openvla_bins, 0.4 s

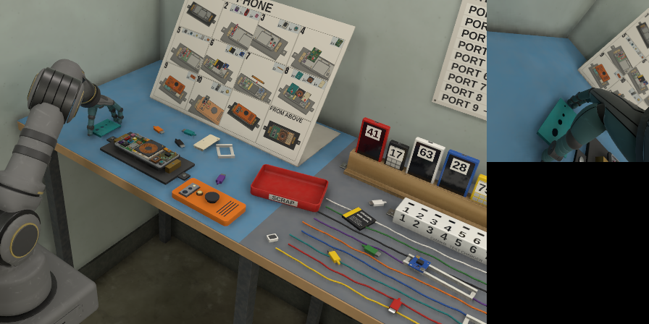R -383 -100 1503, -7 82 57, 58 -43 69, 81, tips 12 -10 103, 18 88 104, 4 89 105. Base. Camera 804, 7 -82 -56

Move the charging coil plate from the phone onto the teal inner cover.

138 104 104 128 128 128 255 128 128 128 128 128 128 128 128 128 128 128 128
